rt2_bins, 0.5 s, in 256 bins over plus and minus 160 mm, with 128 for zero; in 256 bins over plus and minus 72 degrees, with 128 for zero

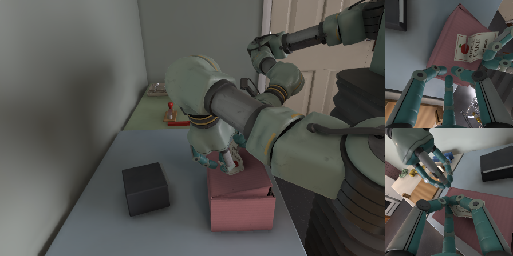R 456 2 195, 62 66 -42, 8 -59 -81, 0, tips 0 -5 145, 7 4 144, -6 5 145. L 515 64 174, -20 -35 -91, -45 -80 41, 12, tips 0 14 147, 12 -7 146, -12 -7 146. Base. Camera 553 559 509, 4 -90 -44, -100 -2 -5

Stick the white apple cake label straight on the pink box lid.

0 128 128 128 128 128 128 255 128 128 128 128 128 128 128 128 128 80 126 126 122 131 164 233 128 128 128 128 128 128 128 128 128 128 128 128
